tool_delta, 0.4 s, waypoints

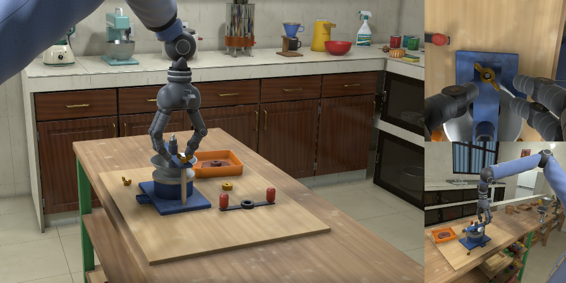R -80 450 1323, -2 100 -9, -92 -6 -38, 39, tips 0 -32 177, 15 30 178, -15 30 178. Base. Camera 616, 1 30 95, 100 -2 0

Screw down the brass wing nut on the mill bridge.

R528501501507492496501t500500500i500501500m500501500 B500500500
